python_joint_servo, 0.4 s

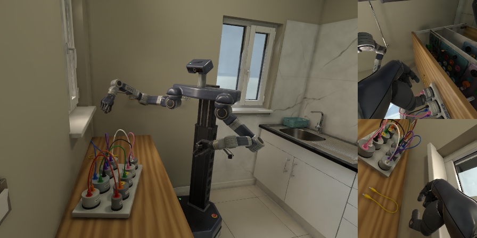R joints 84 89 -61 75 96 -82 -42, 473 -518 1138, 10 -18 -98, 88 48 0, 11, tips 18 29 106, 17 65 107, 7 44 74, -10 40 66, -21 39 60. L joints 99 50 -94 114 113 -82 -140, 345 162 981, 60 -58 -55, 69 72 0, 19, tips 15 -23 124, 15 -70 125, 6 -44 74, -10 -40 66, -21 -40 60. Torso joints 601. Base. Camera 1358 688 1504, -81 -53 -26, -56 83 6
right.servo_j([1.463, 1.547, -1.067, 1.302, 1.672, -1.425, -0.731])
right.gripper.move(0.011)
right.move_thumb(0.018, 0.029, 0.106)
right.move_index(0.017, 0.065, 0.107)
right.move_middle(0.007, 0.044, 0.074)
right.move_ring(-0.010, 0.040, 0.066)
right.move_little(-0.021, 0.039, 0.060)
left.servo_j([1.733, 0.875, -1.637, 1.991, 1.967, -1.423, -2.451])
left.gripper.move(0.019)
left.move_thumb(0.015, -0.023, 0.124)
left.move_index(0.015, -0.070, 0.125)
left.move_middle(0.006, -0.044, 0.074)
left.move_ring(-0.010, -0.040, 0.066)
left.move_little(-0.021, -0.040, 0.060)
torso.move(0.601)
base.move(0.000, 0.000, 0.000)

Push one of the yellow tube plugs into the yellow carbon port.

right.servo_j([1.460, 1.517, -1.080, 1.301, 1.651, -1.406, -0.745])
right.move_thumb(0.018, 0.028, 0.106)
right.move_index(0.017, 0.065, 0.108)
right.move_ring(-0.010, 0.040, 0.065)
left.servo_j([1.731, 0.875, -1.636, 1.990, 1.967, -1.422, -2.450])
left.gripper.move(0.018)
left.move_middle(0.006, -0.043, 0.074)
left.move_ring(-0.010, -0.040, 0.065)
left.move_little(-0.021, -0.039, 0.059)
